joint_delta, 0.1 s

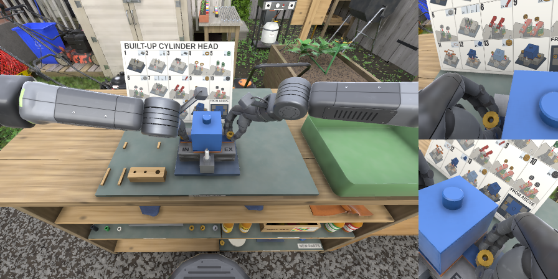R joints 108 44 -111 111 77 -40 61, 462 -73 98, -12 31 -94, 94 35 -1, 18, tips 15 31 124, 24 64 126, 7 64 125, -10 40 63, -21 39 57. L joints 107 33 -108 120 54 -82 134, 461 83 98, 19 -29 -94, -83 -56 0, 18, tips 15 -29 124, 25 -61 126, 6 -63 125, -10 -41 63, -21 -39 57. Torso joints 272. Base. Head 0 45. Camera 73 -3 494, 68 0 -73, 0 -100 0

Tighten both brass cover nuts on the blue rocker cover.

R495483511562319380822485t501511497i499492497m500493497r500500498l501501498 L504569489507487650315485t501483495i498509497m500507497r500500498l501499498 T501 B500500500
